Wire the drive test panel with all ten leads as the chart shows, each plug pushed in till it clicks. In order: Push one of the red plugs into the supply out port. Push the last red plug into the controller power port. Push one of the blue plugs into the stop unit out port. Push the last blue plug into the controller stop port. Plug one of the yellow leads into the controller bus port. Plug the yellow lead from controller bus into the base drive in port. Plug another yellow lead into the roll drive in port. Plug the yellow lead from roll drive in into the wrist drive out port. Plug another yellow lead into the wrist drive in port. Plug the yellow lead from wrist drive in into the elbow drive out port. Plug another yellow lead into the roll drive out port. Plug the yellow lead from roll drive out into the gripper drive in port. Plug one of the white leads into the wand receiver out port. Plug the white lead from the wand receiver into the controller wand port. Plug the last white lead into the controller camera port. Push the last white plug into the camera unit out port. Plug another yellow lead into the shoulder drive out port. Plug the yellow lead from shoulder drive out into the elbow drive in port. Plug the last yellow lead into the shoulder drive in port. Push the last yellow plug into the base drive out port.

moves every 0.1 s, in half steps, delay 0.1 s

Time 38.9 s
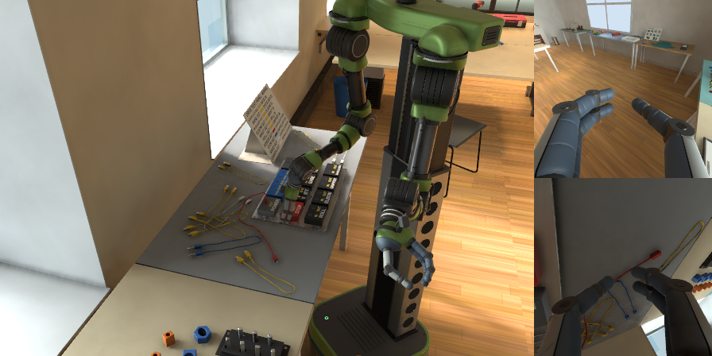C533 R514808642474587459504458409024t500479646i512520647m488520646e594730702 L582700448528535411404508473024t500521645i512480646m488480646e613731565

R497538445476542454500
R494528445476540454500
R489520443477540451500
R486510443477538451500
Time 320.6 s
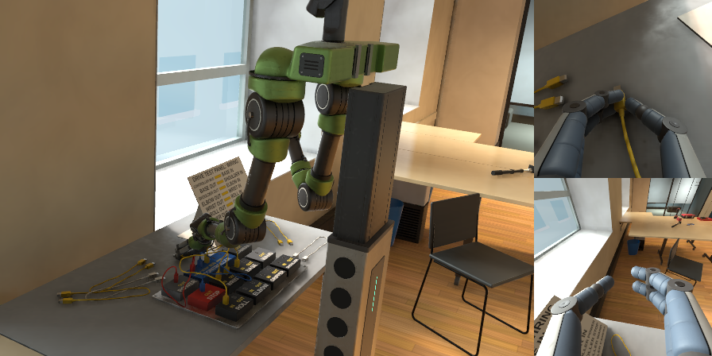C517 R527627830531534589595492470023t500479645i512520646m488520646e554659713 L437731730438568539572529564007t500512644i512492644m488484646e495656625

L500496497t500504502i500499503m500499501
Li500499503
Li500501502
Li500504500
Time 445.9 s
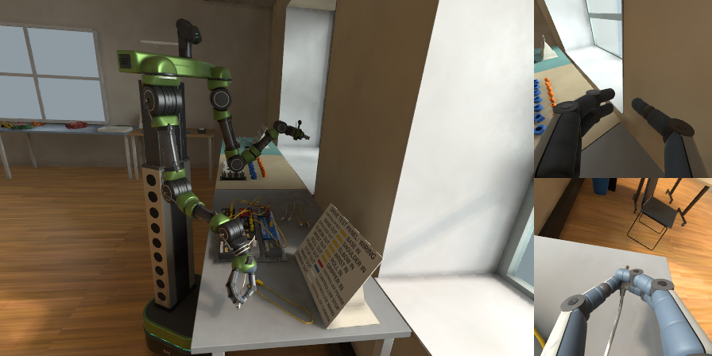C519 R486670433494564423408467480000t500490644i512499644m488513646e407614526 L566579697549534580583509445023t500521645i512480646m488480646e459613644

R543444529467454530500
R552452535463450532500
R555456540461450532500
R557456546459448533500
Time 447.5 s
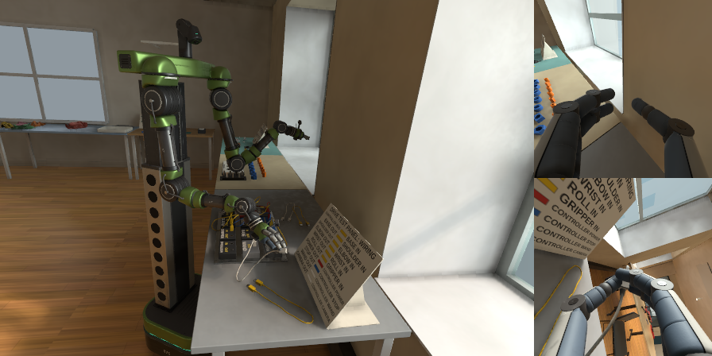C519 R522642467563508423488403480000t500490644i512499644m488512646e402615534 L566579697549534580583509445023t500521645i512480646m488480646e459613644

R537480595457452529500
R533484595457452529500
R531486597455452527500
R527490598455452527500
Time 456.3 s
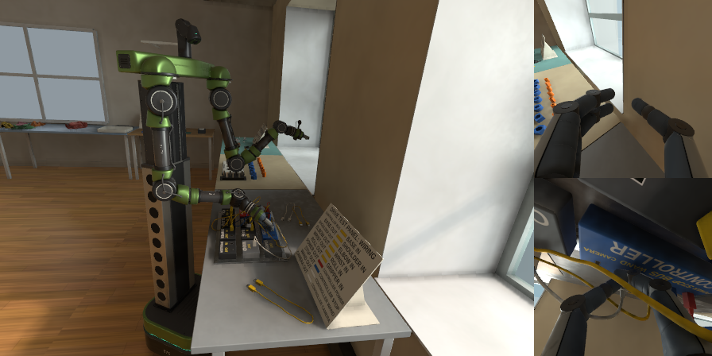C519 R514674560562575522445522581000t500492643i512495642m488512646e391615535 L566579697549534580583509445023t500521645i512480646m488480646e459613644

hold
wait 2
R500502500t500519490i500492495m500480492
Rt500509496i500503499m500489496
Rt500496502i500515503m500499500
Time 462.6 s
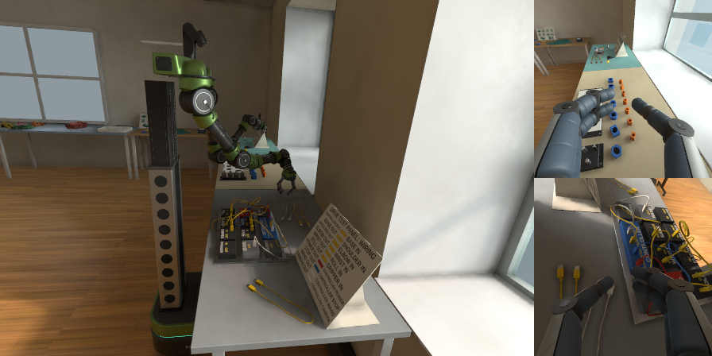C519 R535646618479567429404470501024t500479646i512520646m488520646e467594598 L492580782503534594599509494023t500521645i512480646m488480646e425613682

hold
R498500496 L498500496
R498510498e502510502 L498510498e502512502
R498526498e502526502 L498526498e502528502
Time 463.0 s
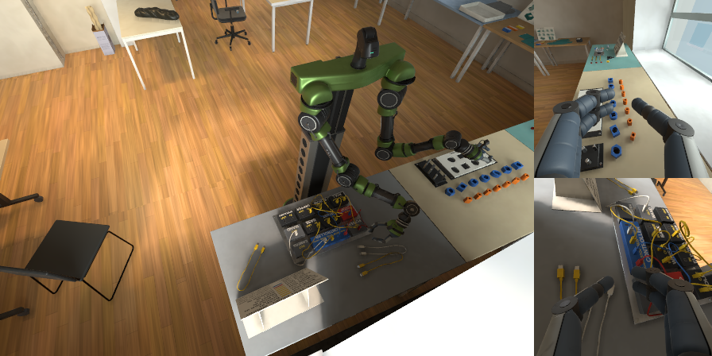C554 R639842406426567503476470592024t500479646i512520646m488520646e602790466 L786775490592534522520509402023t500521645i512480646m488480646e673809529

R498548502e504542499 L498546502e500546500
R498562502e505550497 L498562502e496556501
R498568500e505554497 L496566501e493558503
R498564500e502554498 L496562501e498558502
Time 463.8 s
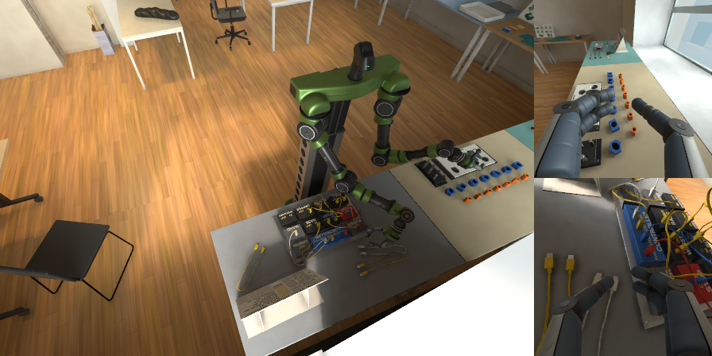C554 R639860406426567503476470592024t500479646i512520646m488520646e603804466 L786793490592534522520509402023t500521645i512480646m488480646e672823529

hold
hold
hold
R496500501
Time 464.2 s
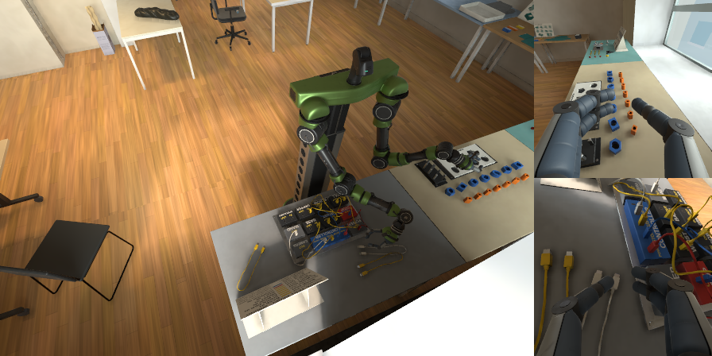C554 R639862406426567502476470592024t500479646i512520646m488520646e602810466 L787795490592534522520509402023t500521645i512480646m488480646e673829529

hold
hold
R496486499501504496500
R496470501499508492500
R494442501498516484500
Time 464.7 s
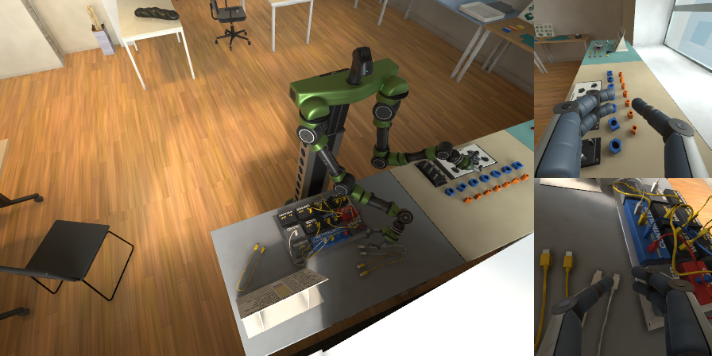C554 R639862406426568503476470593024t500479646i512520646m488520646e602810466 L786796490592534522520509402023t500521645i512480646m488480646e673829529

R494422501497520479500
R492424499497520479500
R492448497498516486500
R495498495500504498500
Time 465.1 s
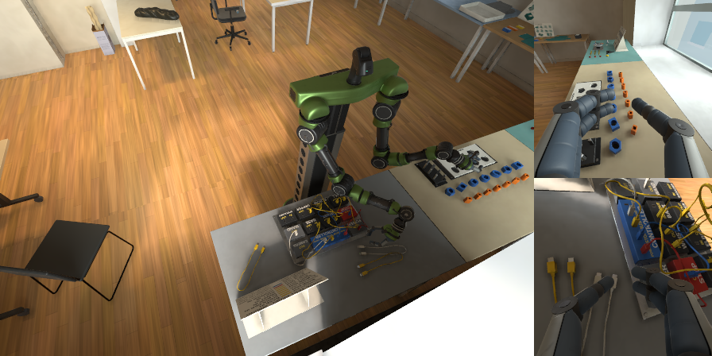C554 R639852406434574508482474595024t500479646i512520646m488520646e600812466 L786796490592534522520509402023t500521645i512480646m488480646e673829529

R497546495502492510500
R499582496501482518500
R498596498501480518500
R498584500500482514500
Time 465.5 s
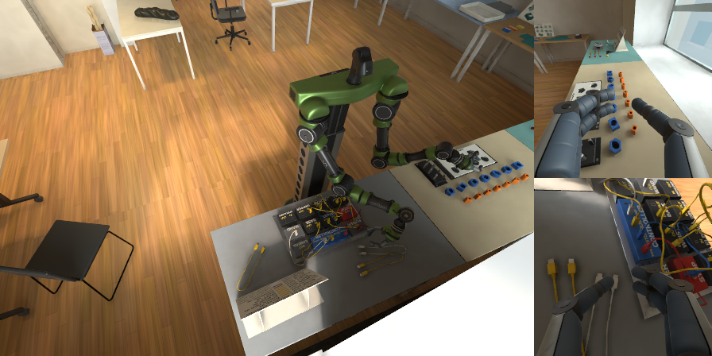C554 R638856405432573508482473594024t500479646i512520646m488520646e600811465 L786796490592534522520510402023t500521645i512480646m488480646e673829529

R496564499501488508500
R496536499
hold
R498506502
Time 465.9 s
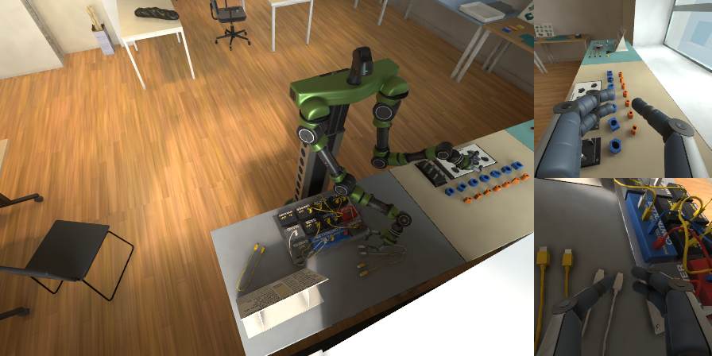C554 R638867405427568503477471593024t500479646i512520646m488520646e602810465 L787796490592534522520509402023t500521645i512480646m488480646e673829529

hold
hold
hold
R494508501
R491520503500500502500
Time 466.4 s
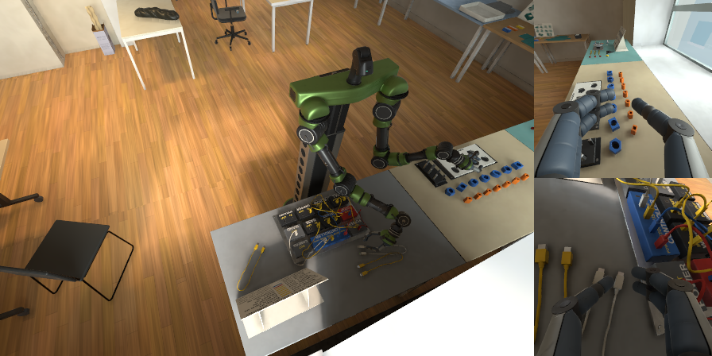C554 R638868405427568503476471593024t500479646i512520646m488520646e602810465 L786796490592534522520509402023t500521645i512480646m488480646e673829529

R488538502
R488550502
R488554502500500502500
R490550502t500503500i500498500m500497500
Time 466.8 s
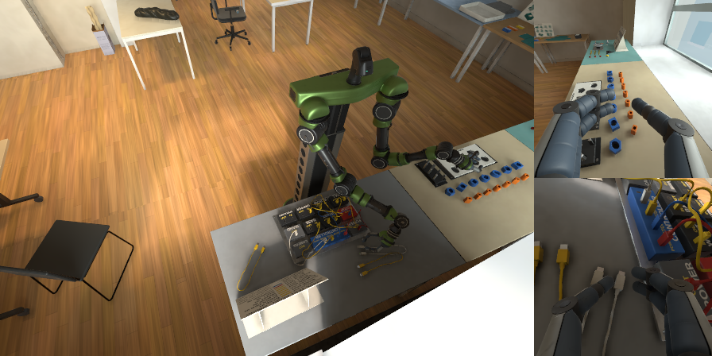C554 R637873405426567503476470593024t500479646i512520646m488520646e603809465 L786796490592534522520509402023t500521645i512480646m488480646e673829529

R493538503t500504499
R496526501t500503500i500497500
R498516502t500503499i500499500
R498510502t500507498i500495499m500495499
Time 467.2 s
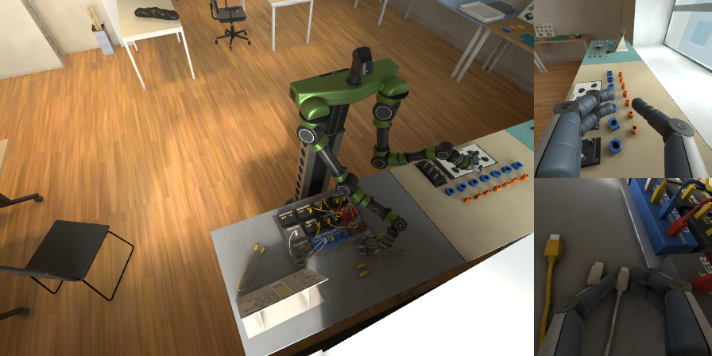C554 R636880405426567503477470593019t500482645i512518646m488518646e605807464 L787796490592534522520509402023t500521645i512480646m488480646e673829529

Rt500501500i500499500m500499500
Rt500505499i500495499m500495499
Rt500508497i500492497m500492497
Rt500510496i500491497m500490497
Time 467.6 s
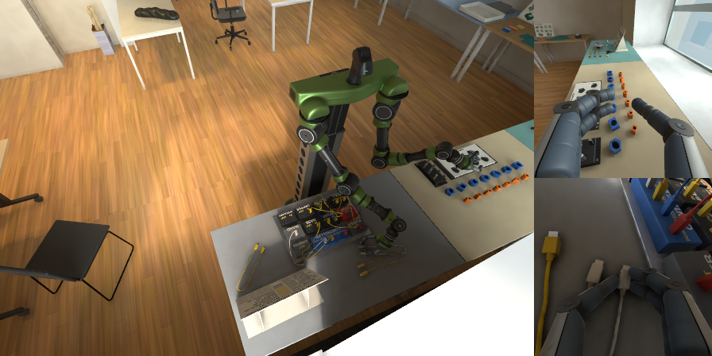C554 R636881405426567503477471593012t500486644i512515646m488516646e605806463 L786796490592534522520509402023t500521645i512480646m488480646e673829529

Rt500509496m500490496
Rt500509497i500495499m500488496
Rt500509497
hold
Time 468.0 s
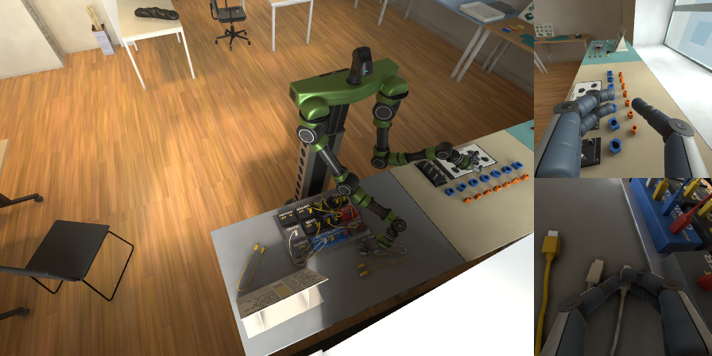C554 R636881405426567503477470593004t500490643i512507643m488515646e606806463 L786796490592534522520509402023t500521645i512480646m488480646e673829529

Ri500498499m500486495
Rt500509496
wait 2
R496490501t500516492i500494498m500480492
R498480502t500520489i500491496m500476490
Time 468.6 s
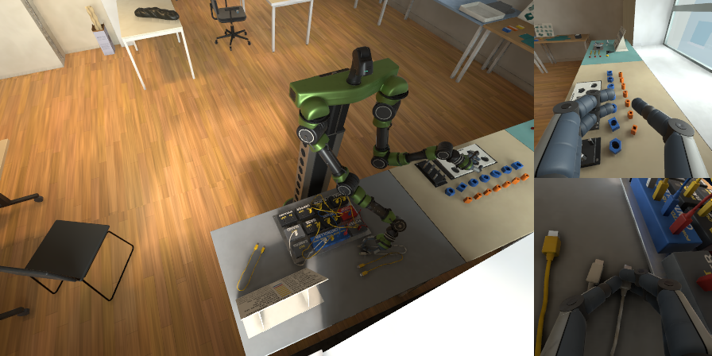C554 R636881405426567503477470593002t500490643i512504642m488515646e606806463 L786796490592534522520509402023t500521645i512480646m488480646e673829529

R500458502t500518491i500493497m500477490
R502438500500500498500t500511496i500499500m500480492
R512416502499500494500t500504499i500505502m500484494
R524396500500500488500
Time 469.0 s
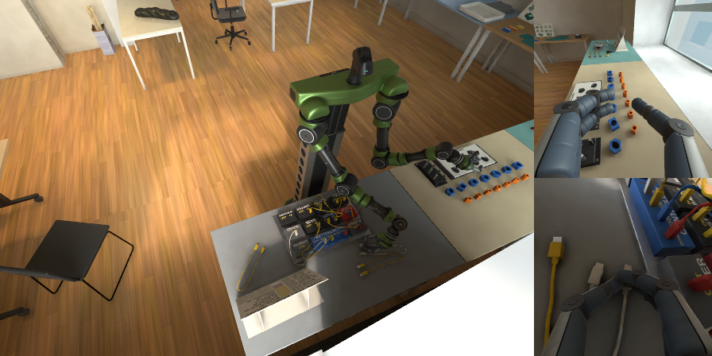C554 R637876405426567503477471593000t500492642i512500641m488517647e603809465 L787796490592534522520509402023t500521645i512480646m488480646e673829529

R542384500499500480500t500506498i500502501m500483494
R557376500500500474500t500510495i500498499m500481492
R567372500499500469500t500513493i500495498m500480491
R573368499499500467500t500516491i500494497m500478490
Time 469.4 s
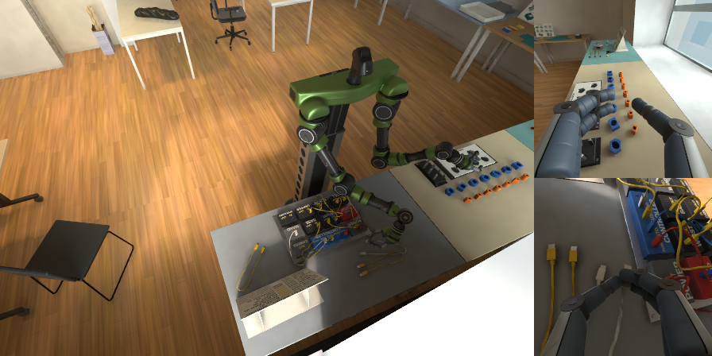C554 R642860405433574502474473593002t500490644i512503643m488515647e602810466 L786796490592534522520509402023t500521645i512480646m488480646e673829529

R577368498499500465500t500510496i500499500m500482493
R577368500499500465500t500505498i500504501m500485494
R575368499499500465500i500504502
R573368499499500465500
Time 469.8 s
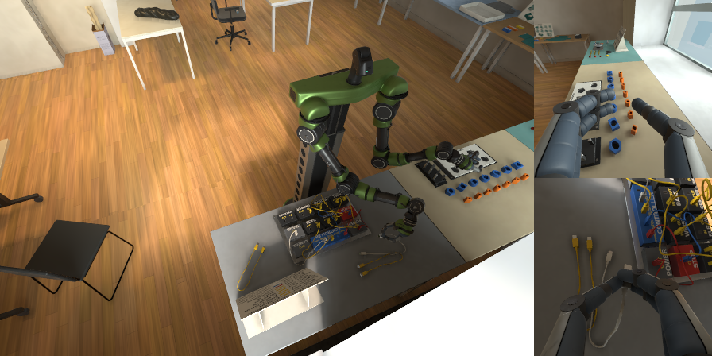C554 R655840405447585502469479593001t500491643i512502642m488516647e606806464 L787796490592534522520509402023t500521645i512480646m488480646e673829529

R567366498499500465500t500509496i500499500m500483493
R561362499499500465500t500512495i500495498m500481492
R553358500499500465500t500513494i500494497m500480491
R544354501499500465500t500514494
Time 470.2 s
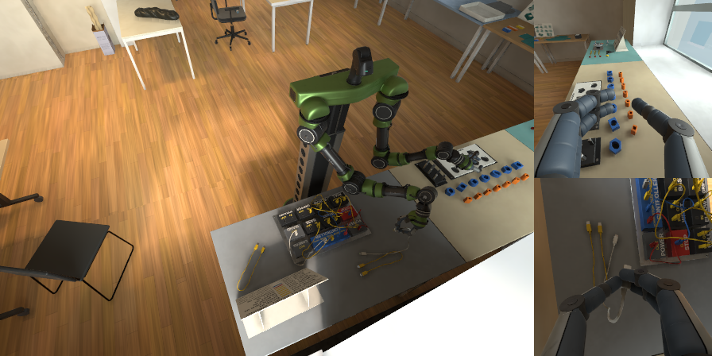C554 R667819404464593501466486593001t500490643i512503643m488515647e613799461 L787796490592534522520509402023t500521645i512480646m488480646e673829529

R538352500499500465500t500511496i500499500m500481492
R535350499499500467500t500506498i500503502m500484494
R533350499499500467500
R532350501499500467500
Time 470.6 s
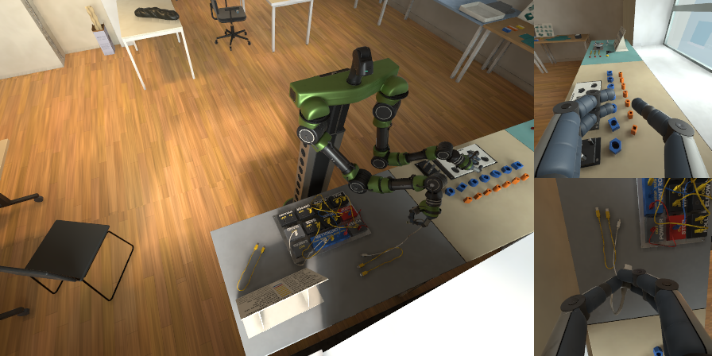C554 R675797404482598500464493593001t500491644i512501642m488515647e618790457 L786796490592534522520509402023t500521645i512480646m488480646e673829529

R532352501499500467500t500509496i500500499m500483493
R532352501499500467500t500512495i500498499m500481492
R532352501499500467500t500514493i500496498m500479491
R532352501499500467500t500512495i500498500m500481492
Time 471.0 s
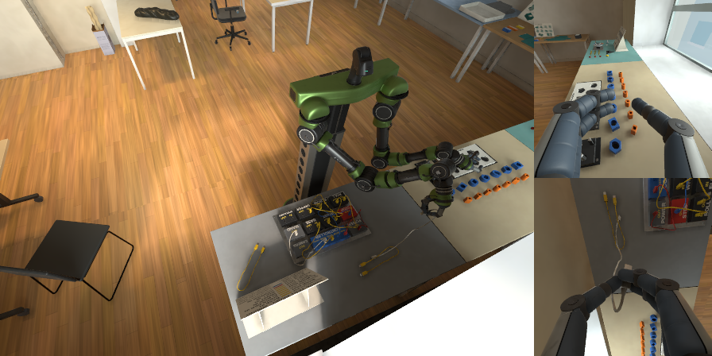C554 R681774404499600500463500593001t500490644i512502642m488515647e623779453 L786796490592534522520509402023t500521645i512480646m488480646e673829529

R530364501499500469500t500507497i500503501m500484493
R526380500500500472500t500506498m500484494
R518406501499500478500
R512430502500500484500t500509496i500499500m500483493
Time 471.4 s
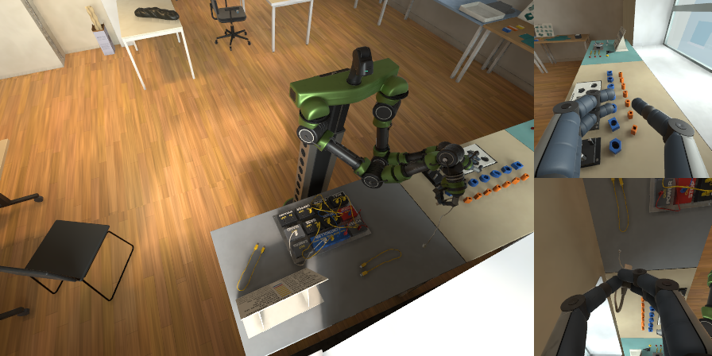C554 R687752404515599499464506593001t500490644i512502642m488515647e627766449 L786796490592534522520509402023t500521645i512480646m488480646e673829529

R506458501500500490500t500508497i500500501m500484494
Rm500485494
Ri500501500m500484494
Rt500511495i500498499m500482492
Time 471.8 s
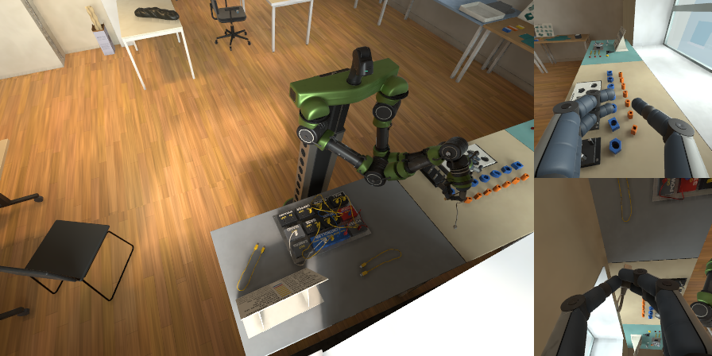C554 R689744404522597499464509593002t500490644i512503643m488515647e628761448 L786796490592534522520509402023t500521645i512480646m488480646e673829529

Rt500514493i500496497m500480491
Rt500515493m500479491
Ri500496498
Rt500509497i500501501m500482493
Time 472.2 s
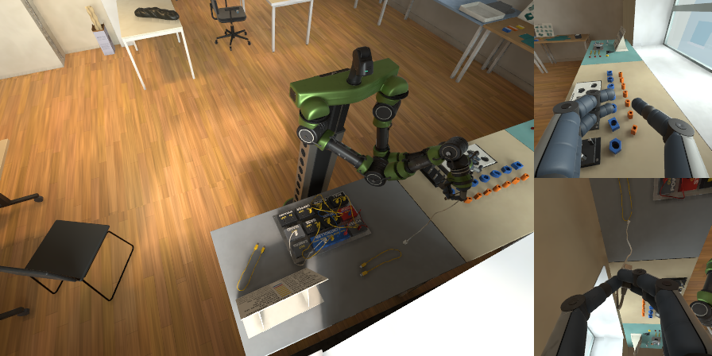C554 R689743404523597499464509593000t500491644i512501641m488515647e628761448 L786796490592534522520509402023t500521645i512480646m488480646e673829529

Rt500507497i500502502m500483493
hold
hold
hold
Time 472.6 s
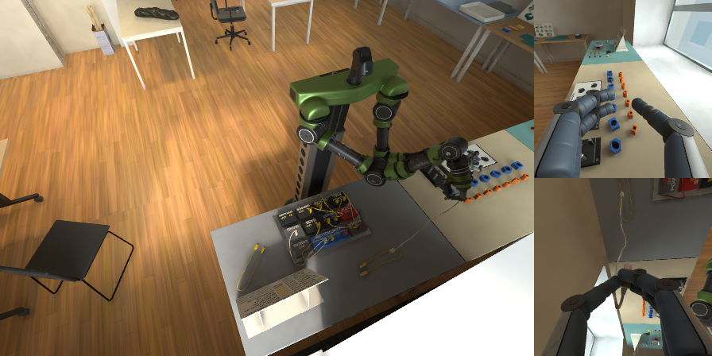C554 R689743404523597499464509593001t500490644i512502643m488515647e628761448 L786796490592534522520509402023t500521645i512480646m488480646e673829529

Rt500511495i500498499m500481492
Rt500514493i500496498m500479490
Rt500515493m500478490
Rt500508497i500501501m500482493
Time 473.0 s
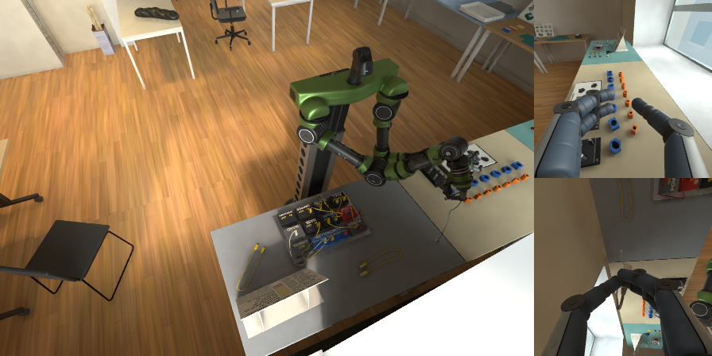C554 R689744404523597499464509593000t500491644i512501642m488515647e628761448 L786796490592534522520509402023t500521645i512480646m488480646e673829529

Rt500507497i500503501m500483493
hold
hold
Rt500511496i500499500m500481492
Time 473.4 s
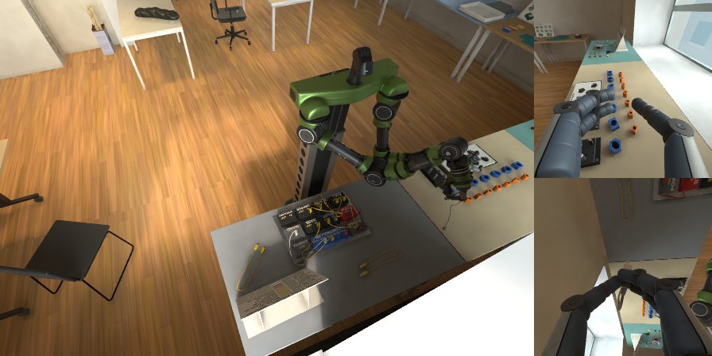C554 R689744404523597499464509593001t500490644i512502642m488515647e628761448 L786796490592534522520509402023t500521645i512480646m488480646e673829529

Rt500514494i500496499m500479491
Rt500515493i500495498m500478490
Rt500510496i500499500m500481492
Rt500507497i500503501m500483493
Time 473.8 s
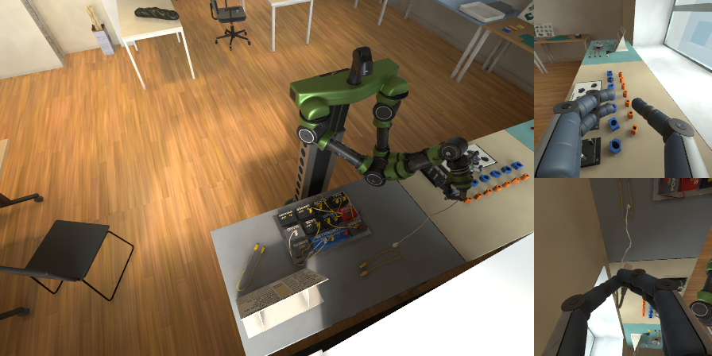C554 R689744404523597499464509593000t500491644i512500642m488515647e628761448 L786796490592534522520509402023t500521645i512480646m488480646e673829529

hold
hold
Rt500509496i500500499m500482492
Rt500512494i500497498m500480491
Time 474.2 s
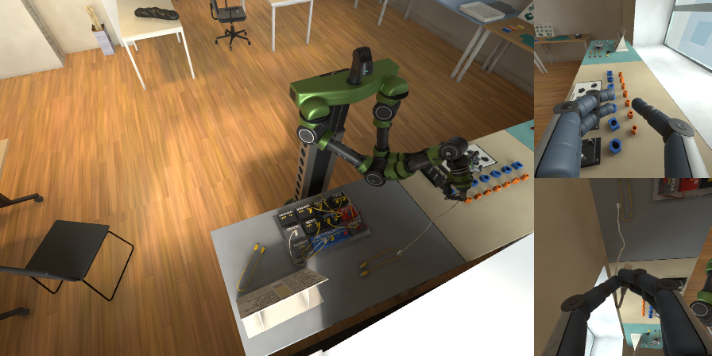C554 R689744404523597499464509593001t500490645i512502643m488515647e628761448 L786796490592534522520509402023t500521645i512480646m488480646e673829529

Rt500515493i500495498m500478490
Rt500510496i500499500m500481492
Rt500507498i500502502m500483493
Rt500507497
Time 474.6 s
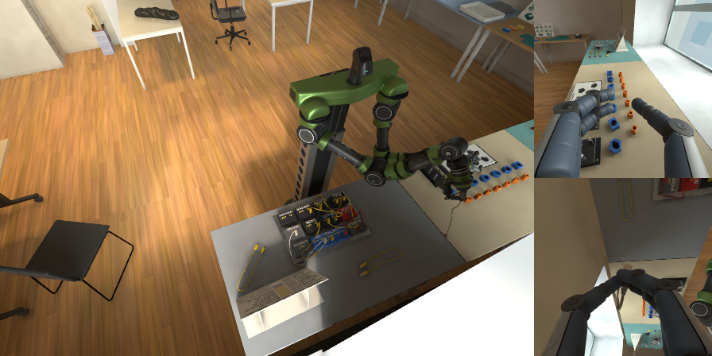C554 R689744404523597499464509593000t500491644i512500642m488515647e628761448 L786796490592534522520509402023t500521645i512480646m488480646e673829529

Rt500508497i500502501
hold
Rt500511495i500499499m500481492
Rt500514493i500497498m500479490
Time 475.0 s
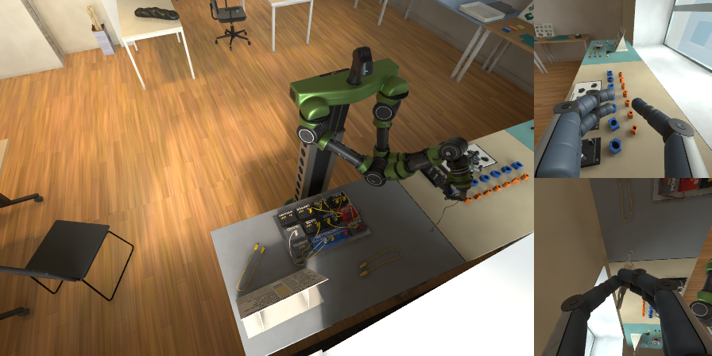C554 R689744404523597499464509593001t500490645i512502643m488515647e628761448 L786796490592534522520509402023t500521645i512480646m488480646e673829529

hold
Rt500508497i500502501m500483493
hold
hold
